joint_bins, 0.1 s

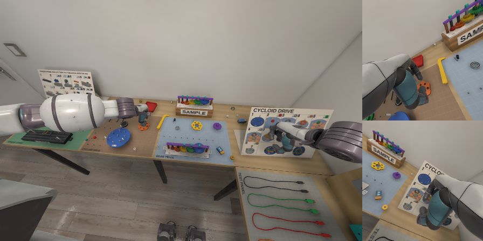R joints 74 91 -82 139 43 -56 63, 465 -366 212, 0 0 -100, 100 1 0, 11, tips 24 36 133, 26 80 135, 9 54 93. L joints 78 69 -93 121 32 -62 79, 593 315 104, -1 0 -100, -99 -16 1, 10, tips 24 -36 133, 26 -80 136, 8 -54 93. Torso joints 552. Base. Head 9 50. Camera 127 12 708, 64 10 -76, 15 -99 0

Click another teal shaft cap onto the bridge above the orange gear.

127 127 127 127 127 128 128 23 128 128 128 128 128 128 128 128 128 127 131 130 119 134 137 119 22 128 128 128 128 128 128 128 128 128 129 128 128 128 128 128
